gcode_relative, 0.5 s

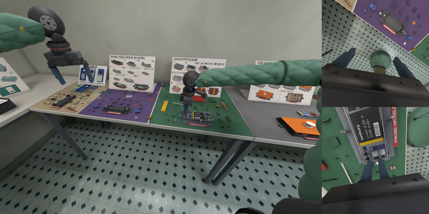R 634 -261 51, 0 0 -100, -94 35 0, 18. L 669 284 279, 0 0 -100, 0 -100 0, 110. Base. Camera 146 -16 487, 78 -14 -62, -17 -98 0

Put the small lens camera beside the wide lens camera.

T1 G91 G1 X-21.4 Y87.4 Z-5.4 A0.0 B0.1 C0.0 S18.4
T2 G91 G1 X0.4 Y1.7 Z-0.7
M100 (base) 0.0 -0.1 0.0
